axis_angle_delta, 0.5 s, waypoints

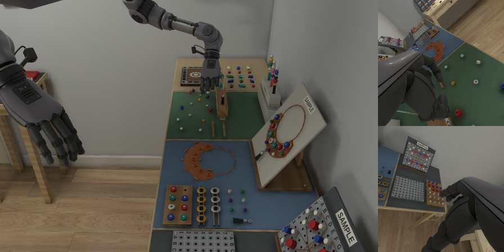R 430 -399 373, 0 0 -100, 100 0 0, 96, tips 15 -12 123, 26 105 124, 5 106 125, -16 106 122, -40 102 103. L 367 394 105, 1 -3 -100, -36 93 -3, 13, tips 15 -27 109, 23 -66 110, 5 -43 74, -11 -40 66, -27 -38 59. Base. Camera 942 -742 777, -42 72 -55, 87 49 -1

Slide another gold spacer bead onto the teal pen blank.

right position: 0.0 0.0 0.0; rotation: 0.85 -0.32 0.42 0.1
left position: 2.3 -6.1 -6.2; rotation: 0.08 -0.26 -0.96 0.3; gripper: 1.3; thumb: 0.0 0.0 0.0; index: 0.0 0.0 0.0; middle: 0.0 0.0 0.0; ring: 0.0 0.0 0.0; little: 0.0 0.0 0.0
base: 0.0 0.0 0.0
